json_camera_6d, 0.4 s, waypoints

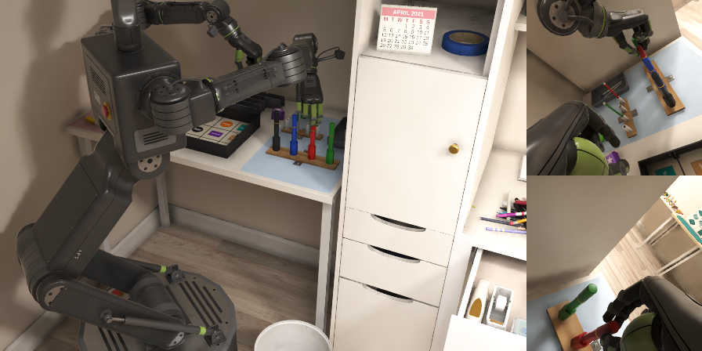R 150 -164 1829, 0 84 54, 10 54 -84, 11, tips 15 33 124, 24 59 125, 7 58 125, -10 40 66, -21 39 59. L -45 -316 1965, 0 84 54, -97 -14 22, 8, tips 15 -30 124, 15 -63 125, 7 -43 74, -9 -40 66, -21 -39 59. Base. Camera 1006, 0 -84 -55
{"right": {"position": [0.150, -0.164, 1.829], "rotation": [0.995, -0.059, 0.085, 0.103, 0.540, -0.835], "gripper": 0.011, "thumb": [0.015, 0.033, 0.124], "index": [0.024, 0.059, 0.125], "middle": [0.007, 0.058, 0.125], "ring": [-0.010, 0.040, 0.066], "little": [-0.021, 0.039, 0.059]}, "left": {"position": [-0.045, -0.316, 1.965], "rotation": [-0.261, 0.520, -0.813, -0.965, -0.139, 0.221], "gripper": 0.008, "thumb": [0.015, -0.030, 0.124], "index": [0.015, -0.063, 0.125], "middle": [0.007, -0.043, 0.074], "ring": [-0.009, -0.040, 0.066], "little": [-0.021, -0.039, 0.059]}, "base": [0.000, 0.000, 0.000]}

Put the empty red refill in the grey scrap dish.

{"right": {"position": [0.150, -0.163, 1.829], "rotation": [0.511, -0.473, 0.718, 0.859, 0.278, -0.429], "gripper": 0.000, "thumb": [0.017, 0.051, 0.118], "index": [0.022, 0.052, 0.123], "middle": [0.006, 0.051, 0.122], "ring": [-0.010, 0.040, 0.063], "little": [-0.020, 0.039, 0.056]}, "left": {"position": [-0.045, -0.316, 1.965], "rotation": [-0.261, 0.520, -0.813, -0.965, -0.139, 0.221], "gripper": 0.007, "thumb": [0.015, -0.030, 0.125], "index": [0.015, -0.064, 0.125], "middle": [0.007, -0.043, 0.074], "ring": [-0.010, -0.040, 0.066], "little": [-0.021, -0.039, 0.059]}, "base": [0.000, 0.000, 0.000]}
